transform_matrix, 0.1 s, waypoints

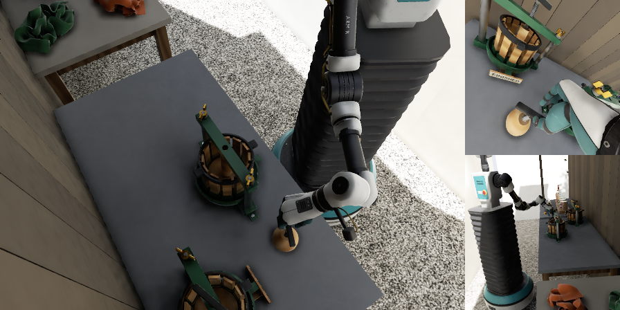R 539 -315 135, 0 -7 -100, 12 -99 7, 15, tips 15 25 125, 15 67 125, 6 44 75, -10 41 66, -22 39 60. Base. Camera 846 -474 1104, -48 0 -87, 2 100 -1
matrix: 0.993 0.116 0.005 0.539 0.116 -0.991 -0.073 -0.315 -0.004 0.073 -0.997 0.135; gripper: 0.015; thumb: 0.015 0.025 0.125; index: 0.015 0.067 0.125; middle: 0.006 0.044 0.075; ring: -0.010 0.041 0.066; little: -0.022 0.039 0.060
base: 0.000 0.000 0.000

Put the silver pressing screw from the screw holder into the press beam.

matrix: 0.993 0.116 0.005 0.539 0.116 -0.991 -0.073 -0.313 -0.004 0.073 -0.997 0.109; thumb: 0.015 0.026 0.125; index: 0.016 0.067 0.126; little: -0.021 0.039 0.059
base: 0.000 0.000 0.001
